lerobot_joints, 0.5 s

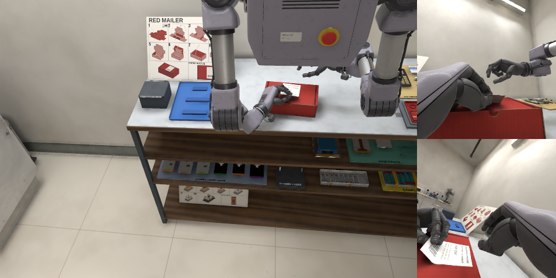R joints -7 5 99 88 -73 -72, 378 -47 143, 7 74 -67, 37 61 71, 21, tips 15 29 124, 22 65 126, 5 65 125, -11 40 66, -27 38 60. L joints -28 -3 85 133 -53 -109, 286 6 86, 52 -77 -37, -67 -10 -73, 0, tips 15 -41 124, 21 -50 125, 5 -54 125, -12 -43 56, -28 -40 51. Torso joints 638. Base. Camera -856 71 987, 68 18 -71, 16 -98 -9
{"right_j1.pos": -7.0, "right_j2.pos": 4.9, "right_j3.pos": 99.3, "right_j4.pos": 87.6, "right_j5.pos": -73.5, "right_j6.pos": -72.3, "right_grip.pos": 22, "right_thumb_x.pos": 15.1, "right_thumb_y.pos": 28.8, "right_thumb_z.pos": 124.4, "right_index_x.pos": 22.0, "right_index_y.pos": 64.9, "right_index_z.pos": 125.6, "right_middle_x.pos": 5.0, "right_middle_y.pos": 64.9, "right_middle_z.pos": 125.1, "right_ring_x.pos": -11.3, "right_ring_y.pos": 40.0, "right_ring_z.pos": 65.8, "right_little_x.pos": -27.0, "right_little_y.pos": 37.7, "right_little_z.pos": 60.0, "left_j1.pos": -28.2, "left_j2.pos": -3.2, "left_j3.pos": 85.1, "left_j4.pos": 132.8, "left_j5.pos": -52.5, "left_j6.pos": -108.8, "left_grip.pos": 0, "left_thumb_x.pos": 14.9, "left_thumb_y.pos": -40.6, "left_thumb_z.pos": 123.8, "left_index_x.pos": 20.7, "left_index_y.pos": -49.9, "left_index_z.pos": 124.9, "left_middle_x.pos": 5.0, "left_middle_y.pos": -54.0, "left_middle_z.pos": 125.3, "left_ring_x.pos": -11.8, "left_ring_y.pos": -43.4, "left_ring_z.pos": 55.5, "left_little_x.pos": -27.7, "left_little_y.pos": -40.0, "left_little_z.pos": 51.1, "t1.pos": 637.8, "forward.pos": 0.0, "left.pos": 0.0, "turn_left.pos": 0.0}

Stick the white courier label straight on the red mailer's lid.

{"right_j1.pos": -7.0, "right_j2.pos": 4.9, "right_j3.pos": 99.3, "right_j4.pos": 87.6, "right_j5.pos": -73.5, "right_j6.pos": -72.3, "right_grip.pos": 22, "right_thumb_x.pos": 15.1, "right_thumb_y.pos": 28.7, "right_thumb_z.pos": 124.8, "right_index_x.pos": 22.1, "right_index_y.pos": 64.5, "right_index_z.pos": 125.8, "right_middle_x.pos": 5.0, "right_middle_y.pos": 64.3, "right_middle_z.pos": 125.2, "right_ring_x.pos": -11.3, "right_ring_y.pos": 40.0, "right_ring_z.pos": 65.7, "right_little_x.pos": -27.0, "right_little_y.pos": 38.5, "right_little_z.pos": 59.6, "left_j1.pos": -28.1, "left_j2.pos": -3.3, "left_j3.pos": 84.6, "left_j4.pos": 133.5, "left_j5.pos": -52.6, "left_j6.pos": -109.2, "left_grip.pos": 0, "left_thumb_x.pos": 17.9, "left_thumb_y.pos": -51.9, "left_thumb_z.pos": 119.8, "left_index_x.pos": 19.7, "left_index_y.pos": -38.7, "left_index_z.pos": 119.8, "left_middle_x.pos": 5.0, "left_middle_y.pos": -51.1, "left_middle_z.pos": 123.4, "left_ring_x.pos": -11.6, "left_ring_y.pos": -43.5, "left_ring_z.pos": 55.5, "left_little_x.pos": -27.5, "left_little_y.pos": -40.1, "left_little_z.pos": 51.0, "t1.pos": 637.8, "forward.pos": 0.0, "left.pos": 0.2, "turn_left.pos": 0.0}
